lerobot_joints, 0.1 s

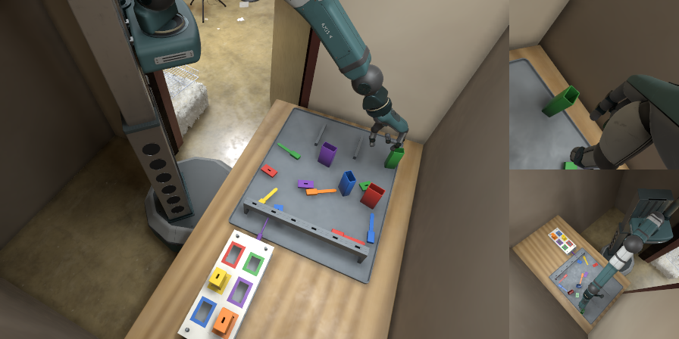R joints 44 65 70 8 -11, 576 -489 137, -8 -9 -99, 82 -57 -1, 28, tips 15 17 124, 15 76 125, 6 43 74. Torso joints 780. Base. Camera 6 -902 828, 20 55 -81, 94 -35 0
{"j1.pos": 44.1, "j2.pos": 65.1, "j3.pos": 70.2, "j4.pos": 7.8, "j5.pos": -11.3, "grip.pos": 29, "thumb_x.pos": 15.2, "thumb_y.pos": 16.7, "thumb_z.pos": 124.2, "index_x.pos": 15.3, "index_y.pos": 76.3, "index_z.pos": 125.4, "middle_x.pos": 6.5, "middle_y.pos": 43.4, "middle_z.pos": 74.5, "t1.pos": 780.0, "forward.pos": 0.0, "left.pos": 0.0, "turn_left.pos": 0.0}

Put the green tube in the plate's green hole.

{"j1.pos": 41.2, "j2.pos": 74.6, "j3.pos": 52.8, "j4.pos": 14.4, "j5.pos": -14.0, "grip.pos": 30, "thumb_x.pos": 15.3, "thumb_y.pos": 16.8, "thumb_z.pos": 124.2, "index_x.pos": 15.3, "index_y.pos": 76.1, "index_z.pos": 125.4, "middle_x.pos": 6.4, "middle_y.pos": 43.6, "middle_z.pos": 73.7, "t1.pos": 780.0, "forward.pos": 0.0, "left.pos": 0.0, "turn_left.pos": 0.0}
